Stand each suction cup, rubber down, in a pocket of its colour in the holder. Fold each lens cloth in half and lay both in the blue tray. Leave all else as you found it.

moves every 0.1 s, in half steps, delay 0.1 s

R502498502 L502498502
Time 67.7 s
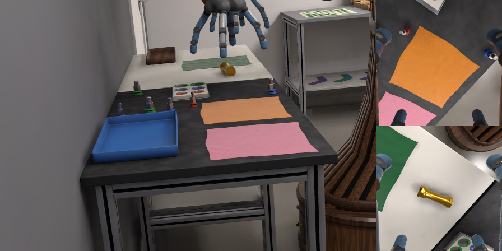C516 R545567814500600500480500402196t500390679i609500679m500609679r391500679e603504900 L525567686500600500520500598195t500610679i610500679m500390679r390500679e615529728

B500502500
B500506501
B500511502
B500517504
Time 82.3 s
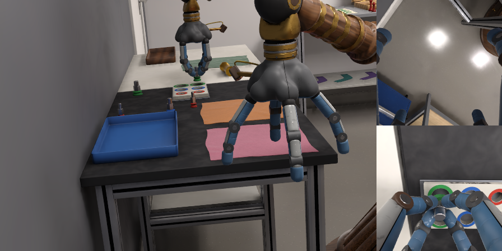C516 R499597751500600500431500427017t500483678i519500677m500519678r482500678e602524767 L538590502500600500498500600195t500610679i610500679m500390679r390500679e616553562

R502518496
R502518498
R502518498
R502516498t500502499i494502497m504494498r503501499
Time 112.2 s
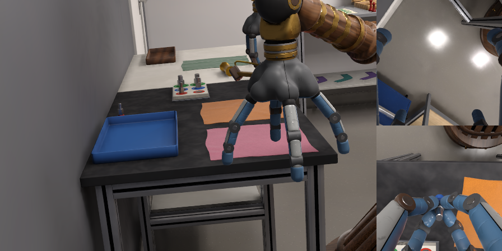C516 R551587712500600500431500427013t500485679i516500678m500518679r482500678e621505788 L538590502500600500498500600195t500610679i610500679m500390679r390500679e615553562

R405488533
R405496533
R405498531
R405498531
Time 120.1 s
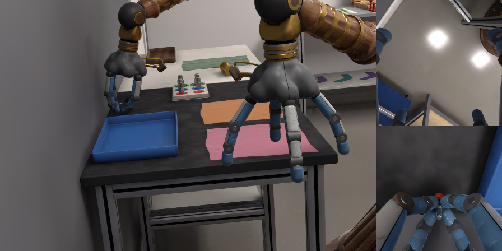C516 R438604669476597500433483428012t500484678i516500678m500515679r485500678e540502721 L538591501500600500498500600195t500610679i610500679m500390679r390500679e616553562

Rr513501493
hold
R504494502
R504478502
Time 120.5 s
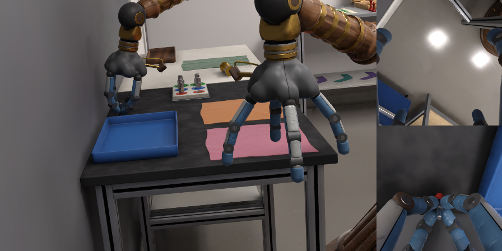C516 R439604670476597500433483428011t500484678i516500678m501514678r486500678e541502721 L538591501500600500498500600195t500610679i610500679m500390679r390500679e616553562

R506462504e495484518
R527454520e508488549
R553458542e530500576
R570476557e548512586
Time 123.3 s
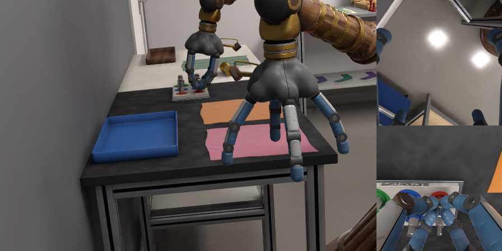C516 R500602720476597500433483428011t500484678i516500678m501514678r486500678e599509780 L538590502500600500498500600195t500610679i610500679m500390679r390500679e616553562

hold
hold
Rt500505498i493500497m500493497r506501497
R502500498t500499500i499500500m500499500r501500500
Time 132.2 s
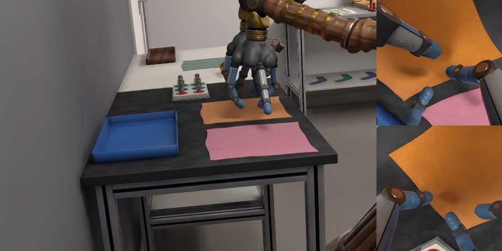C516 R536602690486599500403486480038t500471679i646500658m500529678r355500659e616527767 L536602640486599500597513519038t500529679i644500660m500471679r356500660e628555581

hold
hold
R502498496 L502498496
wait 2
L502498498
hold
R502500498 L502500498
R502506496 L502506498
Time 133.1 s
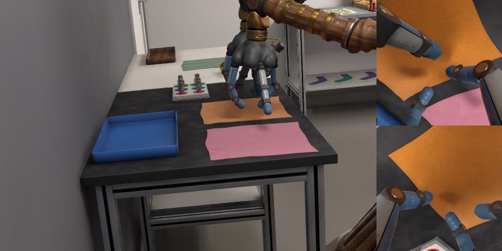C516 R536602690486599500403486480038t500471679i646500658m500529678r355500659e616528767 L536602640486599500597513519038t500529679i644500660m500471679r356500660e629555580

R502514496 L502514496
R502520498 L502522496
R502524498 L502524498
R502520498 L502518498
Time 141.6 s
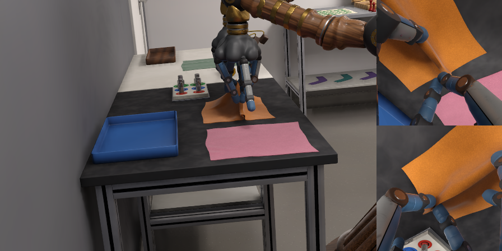C516 R527592689494600500402495481000t500479676i616500677m500498673r384500677e604528763 L527592640494600501598505519000t500509681i615500677m500496681r376500674e612552582

R502472496 L502474498i520500488r484500488
R500486496 L502486498i522500486r483500487
R500488496 L500486500t500497498i517500489m500502497r487500490e482498495
R500488496 L498484500i511500492m500504497r489500491e475496486
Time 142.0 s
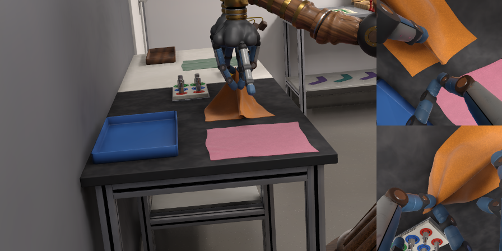C516 R527586689495600500402495480000t500479676i616500677m500498673r384500677e603527763 L527586640495600500598505519000t500507680i636500665m500491681r365500667e609552582

R500486498 L496484498t500498498e471494480
R500486498 L500488496i502500498m500505497e474494474
R502486496 L496482502502502502500t500497498i503500497m500506497r498500498e460490467
R502486496 L493476510504502502500i503500497m500507496r500500499e441484454
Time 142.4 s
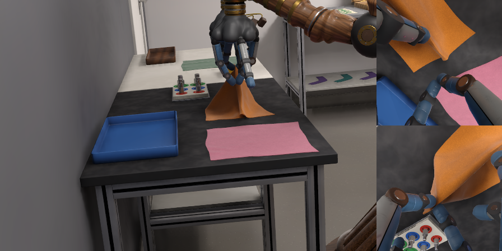C516 R527583689495600500402495480000t500479676i616500677m500498673r384500677e602527763 L526583641494600500598505519000t500507679i640500663m500491680r357500660e603551577

R500488496 L496480502502500500500t500496498i501500499r501500501e432476439
R500488496 L507496486498500498500i501500499r501500500e441474431
R500486496e490494503 L509500483498500496500r500500499e461480451
R502486496e485490507 L507492488t500497498i502500498m500506497r501500500e479490480
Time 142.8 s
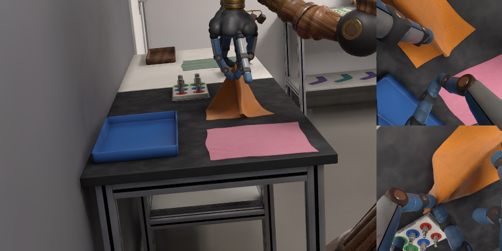C516 R527580688495600500402495481000t500479676i616500677m500498673r384500677e600526763 L526580640493600500598507519000t500507679i638500665m500491680r360500663e592546564

R502486498e485488509 L504486496r504500503
R494482494e471480508 L495482490e479490490
R474468470e434468501 L474468470i503500497m500506496r504500503e454474465
R456464447e400454491 L456464449r503500503e438460439
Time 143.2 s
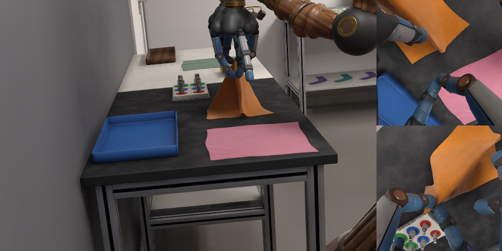C516 R525577687495600500402495481000t500479676i615500677m500498673r384500677e592521765 L525577638494600500598505519000t500507679i635500667m500492680r364500665e587544560

R443478432500498502500e402466471 L443478432502498500500t500497498i503500497r503500502e440452421
R439492427500498504500e419488452 L441492428502496502500r503500502e444446412
R441498430500498504500e430496445 L443498428r501500501e447438408
R441500431500496506500e434494443 L445498430500498504500t500498498i505500496m500505497r501500501e448430410
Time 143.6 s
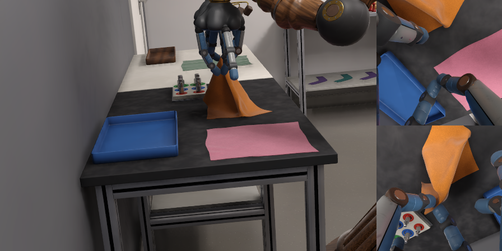C516 R512573672494600501402494480000t500479676i615500677m500498673r384500677e573516755 L512573624493600500598507520000t500507679i633500668m500491679r367500668e575532541

R441500431e438490441 L445498430500496504500e465442427
R439500431498498506500e440488439 L445500430502496502500r499500499e488466451
R437500431498496506500e442486440 L443500430502498502500r499500499e498480466
R439500431500496506500e444482438 L443500430500498504500r500500499e498482470
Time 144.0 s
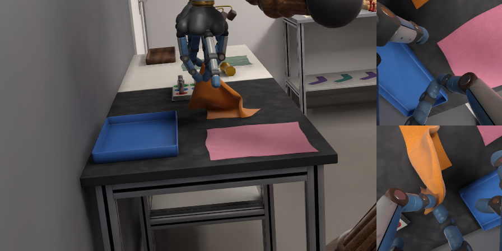C516 R498573657492600500403492477000t500479676i615500677m500498673r384500677e559513742 L500573608491600500597509523000t500508678i633500668m500492679r367500668e571523529

R439502431499496508500e447480436 L445500432500496506500r502500501e498482474
R441502435e453480436 L445500432e496482476
R446500442498498506500e458480441 L450498440502496504500t500498499e495484480
R453500450500496506500 L459498451e495486484
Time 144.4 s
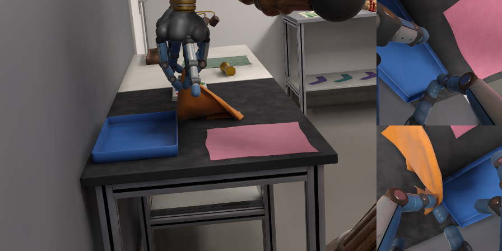C516 R484574641489599500404490475000t500479676i615500677m500498673r384500677e547509727 L486574593488599500596511525000t500508678i633500668m500492679r368500668e571519523

R466498465 L471498464500498504500m500504498e495488490
R479498480 L482498477
R490500493498500504500 L495498492
Lm500504497
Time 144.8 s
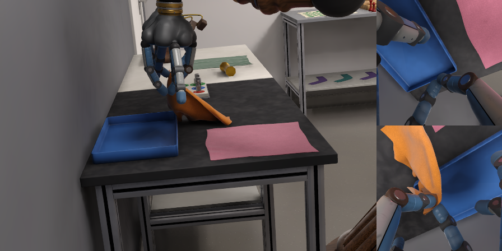C516 R477574634487599501404488474000t500479676i615500677m500498673r384500677e543506721 L480574585487599500596513526000t500508678i633500668m500492679r369500668e571518521

R504498504
hold
hold
Lm500504498
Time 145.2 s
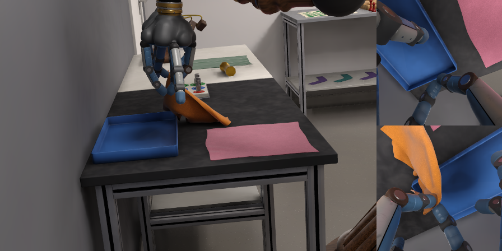C516 R477574634486599500404487474000t500479676i615500677m500498673r384500677e544506722 L480574586486599500596513526000t500508678i633500668m500491679r369500668e571518521

R502500504
L502498502
hold
hold
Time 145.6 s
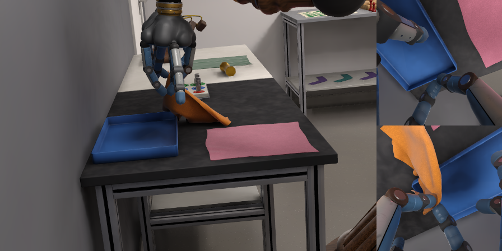C516 R477574634486599500404487474000t500479676i615500677m500498673r384500677e544507722 L480574586486599500596513526000t500508678i633500668m500491679r369500668e571518521

R502498502 Lt500499499
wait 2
R506486502 L506486500i503500498m500503498
R512470503 L510470499t500506500i507500494m500496499r496500497
R516450505 L512450495t500517501i509500493m500484501r489500492
R520436505 L517436491t500521501i507500495m500477501r487500490
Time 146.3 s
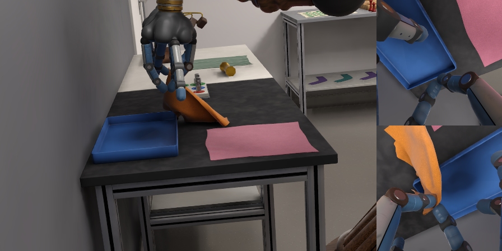C516 R478570635486599500404487474000t500479676i615500677m500498673r384500677e544505724 L481569585486599500596513526001t500511678i635500667m500490678r367500667e571517520

R526426504e487476511 L521426487t500517500i506500495r490500492e489476481
R534422504e487474513 L525422486t500508500i506500495m500489501e484458467
R546428507e493484514 L537426487t500502500i506500495m500497500e486442449
R558438508e492474523 L551438488e492434439
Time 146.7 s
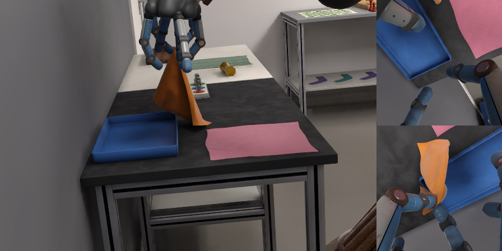C516 R484553636485599500405486474000t500479676i615500677m500498673r384500677e542502728 L486553582486599500595514526042t500531679i643500660m500469679r355500658e570509511

R572456507e490464533 L567456491t500499500e505436438
R582472508e491458539 L577472492t500499500m500501500e513440439
R587488510e491456539 L583486496500500498500e518444443
R589496511e496464534 L586496500t500499500e520448449
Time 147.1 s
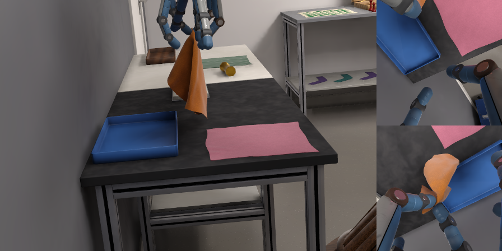C516 R500545637485599500405485474000t500479676i615500677m500498673r384500677e541493737 L501545580485599499595515526040t500530679i646500658m500470679r355500658e573496497

R590500509e498468528 L588500504t500499500m500501500e523472464
R589502511e496472526 L588500506e530500478
R589502511e505490518 L587502510e524490478
R587506512e521528512 L587504514e514474477
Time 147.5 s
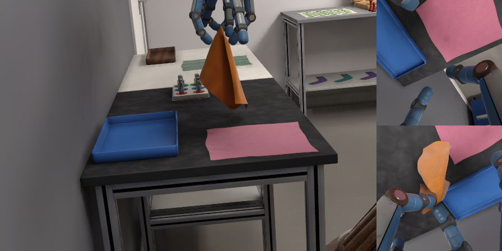C516 R519545639485599500405485474000t500479676i615500677m500498673r384500677e541488743 L520545580485599500595515526039t500529679i646500658m500471679r355500658e580492490

R583516520e533546516 L583516522e511492489
R574530531e536538527 L574530531e508520507
R553546544e541526541 L553544542
R534558553e548520552 L534558553
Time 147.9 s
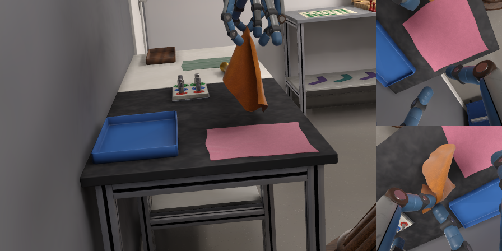C516 R536550644485599500405486474000t500479676i615500677m500498673r384500677e550496749 L536550586485599500595514526038t500529679i646500658m500471679r355500658e582495490

R518564555e550514556 L518564555
R508566555e548508554 L508566557
R504566556 L504566554
R504564556 L504564554
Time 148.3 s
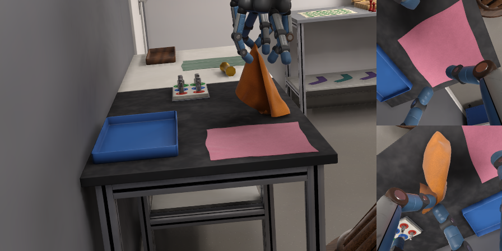C516 R539565656486599500404486474000t500479676i615500677m500498673r384500677e561499761 L540565598486599499596513526038t500529679i646500658m500471679r355500658e577504500

R504562556 L504560556
R504560558 L504556558
R502560560e545490543 L504550560e478532553
R501560562e543488541 L504542560e476528552
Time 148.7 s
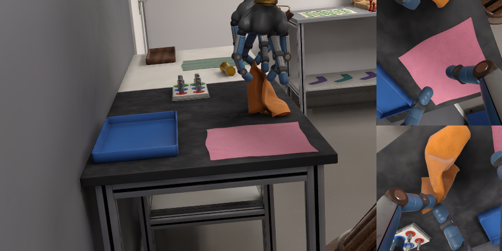C516 R540579669486599500404487474000t500479676i615500677m500498673r384500677e572499772 L540578610487599499596513526038t500529679i646500658m500471679r355500658e573512512

R503558562e543490539 L504530560e478526555
R505554563 L503520562
R503552566 L503510566
R503548568 L503504568
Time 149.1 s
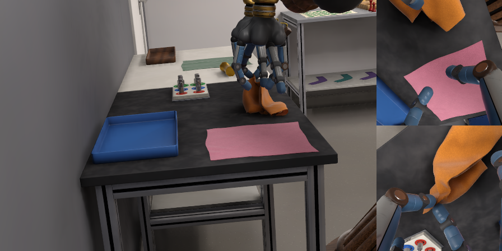C516 R540592684486599500404487474000t500479676i615500677m500498673r384500677e583497780 L540585625487599499596513526038t500529679i646500658m500471679r355500658e568519525

R501542572 L503502572e473516566
R501536574 L501500574e473512570
R501530572 L499500570e477510568
R501522564 L501500562e482510561
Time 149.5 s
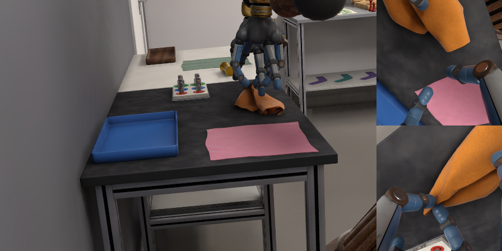C516 R540602700486599500404487474000t500479676i615500677m500498673r384500677e592492788 L540585641487599499596513526038t500529679i646500658m500471679r355500658e562522541

R500512548 L503498546e487506545
R502508530 L502498530
R501502514 L501498514
hold
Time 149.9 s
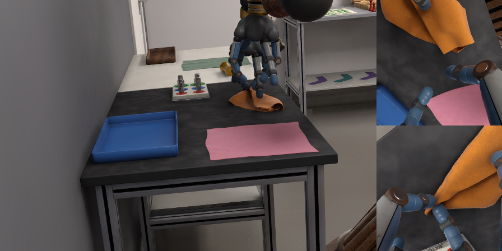C516 R540605710486599499404487474000t500479676i615500677m500498673r384500677e596489791 L540585651487599499596513526038t500529679i646500658m500471679r355500658e560523548

R502498498 L502498498
hold
hold
hold
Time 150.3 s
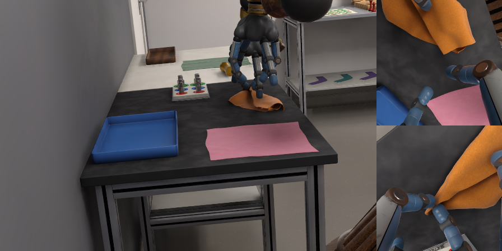C516 R540605710486599500404487474000t500479676i615500677m500498673r384500677e596489791 L540585651486599499596513526038t500529679i646500658m500471679r355500658e560523548

R500498498
R500496496 L502498496
hold
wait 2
L500502500500496500500
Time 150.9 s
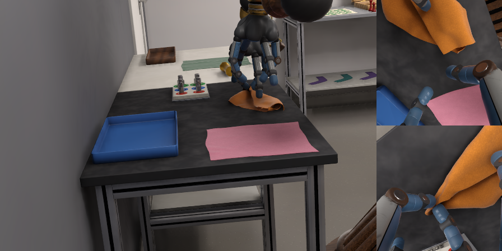C516 R539605710486599500404487474000t500479676i615500677m500498673r384500677e596489791 L540585651486599500596513526038t500529679i646500658m500471679r355500658e561523548

L500504500500490500500
L500506502500484500500
L498506504500476500500
L496508504500468498500
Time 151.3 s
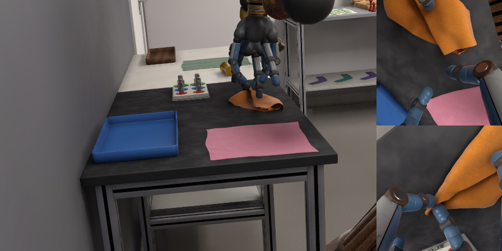C516 R539605710486599500404487474000t500479676i615500677m500498673r384500677e596489791 L539586652487599498593513535038t500529679i646500658m500471679r355500658e563526551

L496512506502464498500e516520521
L495514508502464500500e514518523
L495514508500464500500e516520527
L495516508500464500500e518520529
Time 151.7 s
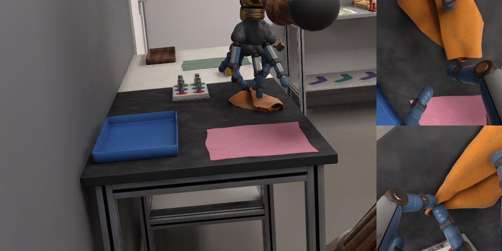C516 R539605710486599500404487474000t500479676i615500677m500498673r384500677e596489791 L538589653489599495580511559038t500529679i646500658m500471679r355500658e567531556

L493518510500462500500e518518527
L493520512500462500500e518516529
L495522512502464500500e516516529
L499522512502464500500
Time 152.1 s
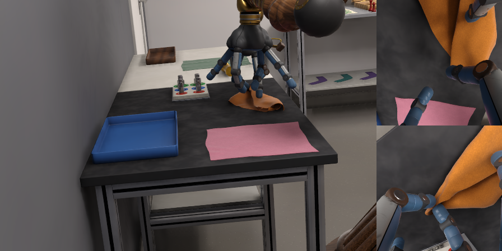C516 R539605710486599500404487474000t500479676i615500677m500498673r384500677e596489791 L536594656492599492559511580038t500529679i646500658m500471679r355500658e571535562

L499520512500464500500
R502498498 L501516512500464500500
L501514510502464500500e514510523
L503514508502466500500e511508519
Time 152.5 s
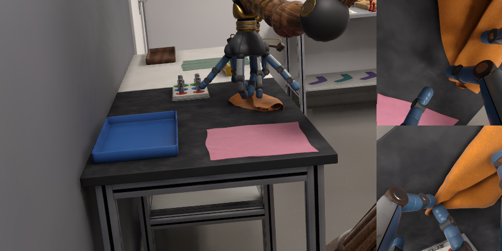C516 R539605710486599500404487474000t500479676i615500677m500498673r384500677e596489791 L536599659496599491534510594038t500529679i646500658m500471679r355500658e575538568

L504512506502470500500
L506510506502478500500
L504506504500486500500
L504504504500492500500
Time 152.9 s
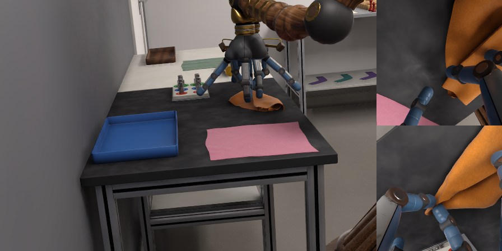C516 R539605710486599500404487474000t500479676i615500677m500498673r384500677e596489791 L537601661499600491513509599038t500529679i646500658m500471679r355500658e578540571

L502504502
L502502500
hold
hold
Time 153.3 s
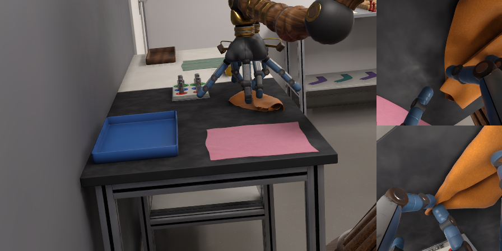C516 R539605710486599500404487474000t500479676i615500677m500498673r384500677e596489791 L537602662499600491511509599038t500529679i646500658m500471679r355500658e578540572

L502506496
L502514496
L502520498
L502522498
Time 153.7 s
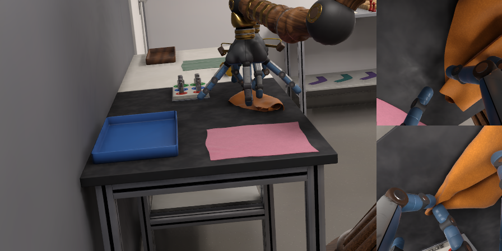C516 R540605710486599500404487474000t500479676i615500677m500498673r384500677e596489791 L537605661499600491511509599038t500529679i646500658m500471679r355500658e579540572

L502518498
L500512498e496496500
Le492496499
L500502496
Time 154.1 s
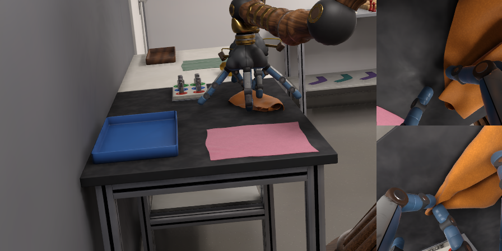C516 R540605710486599500404487474000t500479676i615500677m500498673r384500677e596489791 L537608662499600491511509599038t500528678i646500658m500471679r355500658e579540572

hold
Lt500501501
hold
L500504496
L500506498t500501501
L496506498498506502500
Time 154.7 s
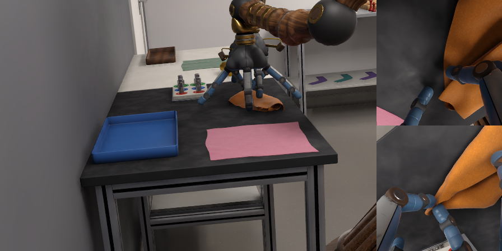C516 R540605710486599500404487474000t500479676i615500677m500498673r384500677e596489791 L537608662499600492512508599037t500528678i646500658m500471679r355500658e579541572

L490506497498512502500
L480504501498522500500t500503502
L470504502498530500500
L462504503500532502500e458472505
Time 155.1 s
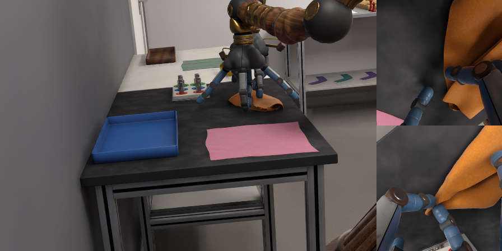C516 R540605710486599500404487474000t500479676i615500677m500498673r384500677e596489791 L533608662498600491528509596036t500526678i646500658m500471679r355500658e575538572

L457504507500534502500t500505502e455468507
L457504511498534502500t500505503e455468513
L457504513500532502500t500506503
L459504515500532502500
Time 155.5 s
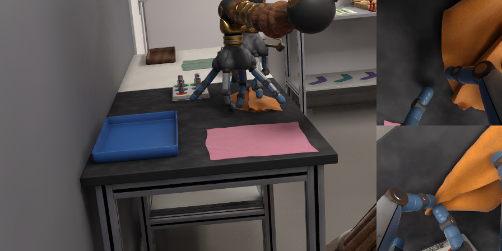C516 R540605710486599500404487474000t500479676i615500677m500498673r384500677e596489791 L525608665496600492552509585036t500527678i646500658m500471679r355500658e566531574

L459504517500532502500t500506503
L461504517500526502500t500506503
L463504517500516504500t500507503
L466506520500508504500
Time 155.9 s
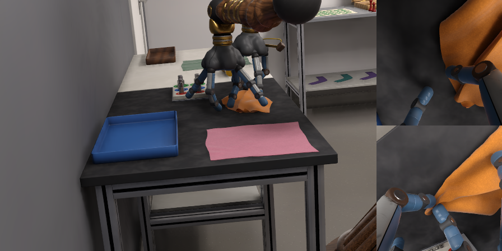C516 R540605710486599500404487474000t500479676i615500677m500498673r384500677e596489791 L517608669495600493568508573038t500528679i646500658m500471679r355500658e559526578

L471506518e480480529
L475506516e484482525
L479506514
L485506511t500505502
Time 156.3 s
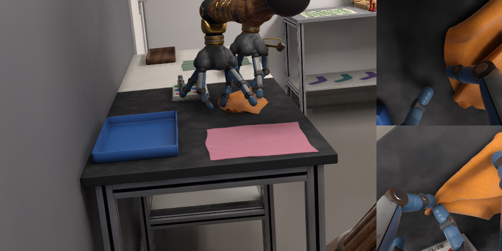C516 R540605710486599500404487474000t500479676i615500677m500498673r384500677e596489791 L511608673495600493569508571038t500529679i646500658m500471679r355500658e556522583

L491506507
L496506504
hold
hold
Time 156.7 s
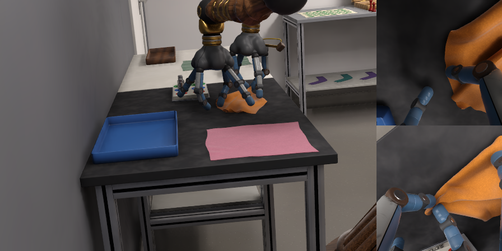C516 R540605710486599500404487474000t500479676i615500677m500498673r384500677e596489791 L510608674495600493569509571038t500529679i646500658m500471679r355500658e555522584

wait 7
L498506500
hold
hold
hold
hold
hold
hold
Lt500506503
L498502500
L498484500
L504464496500496502500
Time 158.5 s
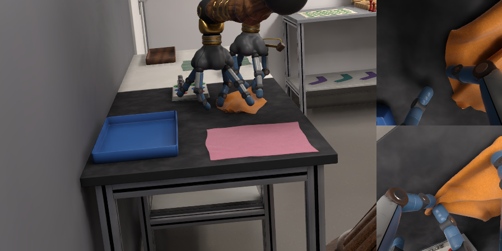C516 R539605710486599500404487474000t500479676i615500677m500498673r384500677e596489791 L510607674494600493569509572042t500533681i646500658m500471679r355500658e555522584

L527454482500490502500t500499499
L551456464500482502500t500495498e517518455
L566474451500472500500t500495498e532532450
L572492445500466500500e548542453
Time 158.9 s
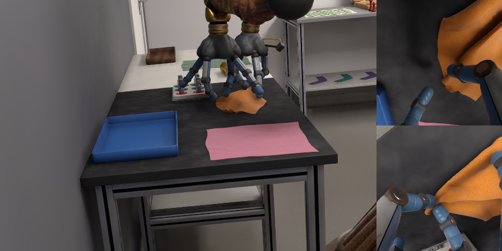C516 R540605710486599500404487474000t500479676i615500677m500498673r384500677e596489791 L519598667494600493558509581039t500530680i646500658m500471679r355500658e560527574

L576502443498466500500
L570504447498466498500
L555512460498470498500
L538516473496478498500
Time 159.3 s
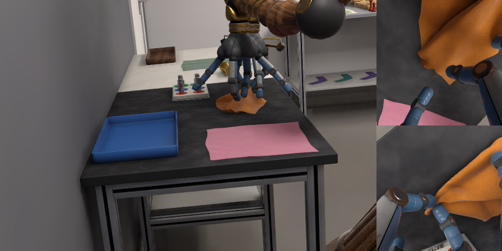C516 R540605710486599500404487474000t500479676i615500677m500498673r384500677e596489791 L533599657496600493537508593038t500529679i646500658m500471679r355500658e575537565

L521512486496488498500
L508504495498496500500
hold
hold
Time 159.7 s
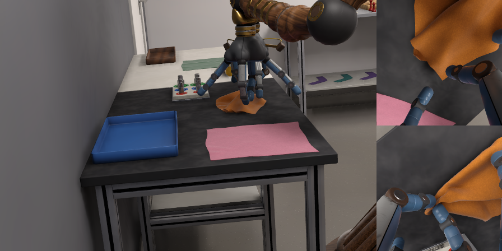C516 R539605710486599500404487474000t500479676i615500677m500498673r384500677e596489791 L536601655497600491532509594038t500529679i646500658m500471679r355500658e577539565

hold
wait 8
L503506488e499498492
L503514480
L504522478
